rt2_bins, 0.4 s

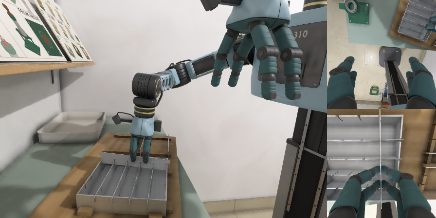R 482 -114 71, 6 -2 -100, -28 -96 0, 0, tips 19 -7 130, 19 4 130, -19 4 130, -19 -7 130. L 359 169 329, 0 0 -100, 0 -100 0, 112, tips 19 66 131, 19 -66 131, -19 -66 131, -19 66 131. Base. Camera 567 438 354, -26 -94 -22, -97 25 5

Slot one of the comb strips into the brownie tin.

0 128 128 123 131 134 128 255 128 128 128 128 128 128 128 128 128 128 128 128 128 128 128 128 128 128 0 128 128 128 128 128 128 128 128 128 128 128 128 128 128 128
